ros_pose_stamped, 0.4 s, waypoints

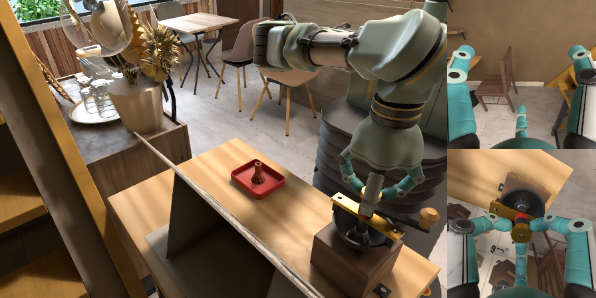R 427 155 182, 0 0 -100, 8 100 0, 30, tips 0 -24 132, 19 11 132, -21 11 133. L 399 508 381, 99 14 -7, 15 -89 43, 142, tips 0 82 147, 71 -41 147, -71 -41 147. Base. Camera 802 324 540, -43 -70 -57, -82 56 -7
right_pose: {position: {x: 0.4269, y: 0.1547, z: 0.1819}, orientation: {x: 0.041, y: 0.999, z: 0.001, w: 0.000}}
right_gripper: {position: 0.0302}
right_thumb: {thumb_x: 0.0000, thumb_y: -0.0237, thumb_z: 0.1316}
right_index: {index_x: 0.0194, index_y: 0.0111, index_z: 0.1318}
right_middle: {middle_x: -0.0205, middle_y: 0.0108, middle_z: 0.1325}
left_pose: {position: {x: 0.3990, y: 0.5085, z: 0.3812}, orientation: {x: 0.701, y: 0.212, z: 0.673, w: 0.107}}
left_gripper: {position: 0.1421}
left_thumb: {thumb_x: 0.0000, thumb_y: 0.0820, thumb_z: 0.1466}
left_index: {index_x: 0.0711, index_y: -0.0410, index_z: 0.1465}
left_middle: {middle_x: -0.0711, middle_y: -0.0410, middle_z: 0.1465}
base: {forward: 0.0000, left: 0.0000, turn_left: 0.000}

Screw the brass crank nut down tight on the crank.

right_pose: {position: {x: 0.4268, y: 0.1543, z: 0.1816}, orientation: {x: -0.438, y: 0.899, z: 0.000, w: -0.001}}
right_gripper: {position: 0.0331}
right_thumb: {thumb_x: 0.0000, thumb_y: -0.0242, thumb_z: 0.1315}
right_index: {index_x: 0.0209, index_y: 0.0120, index_z: 0.1320}
right_middle: {middle_x: -0.0215, middle_y: 0.0121, middle_z: 0.1322}
left_pose: {position: {x: 0.3990, y: 0.5084, z: 0.3812}, orientation: {x: 0.701, y: 0.212, z: 0.673, w: 0.106}}
base: {forward: 0.0000, left: 0.0001, turn_left: 0.000}
